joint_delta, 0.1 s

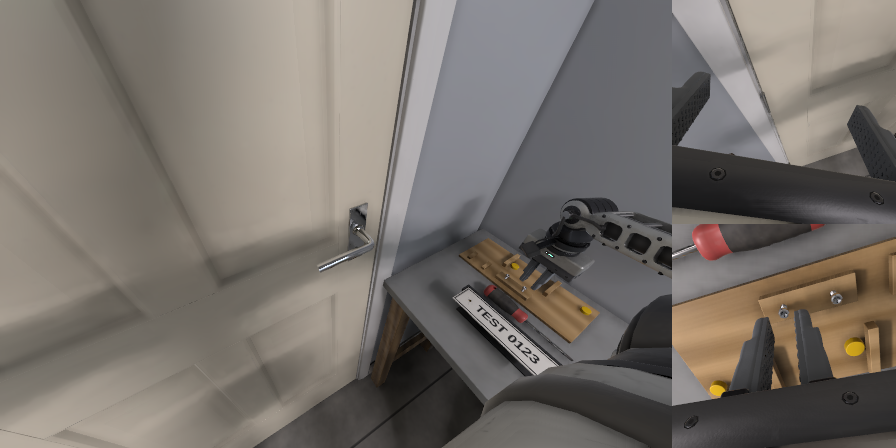R joints -43 67 33 80 -105 76 -114, 237 -626 861, 0 0 -100, 100 2 0, 18. L joints 97 134 -44 121 -51 79 -29, 222 445 1326, 83 -15 -54, -34 -90 -28, 110. Torso joints 484. Base. Head -26 41. Camera 116 -37 1365, 68 -33 -66, -44 -90 0

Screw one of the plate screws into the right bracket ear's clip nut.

R509501482494501490501500 E501500
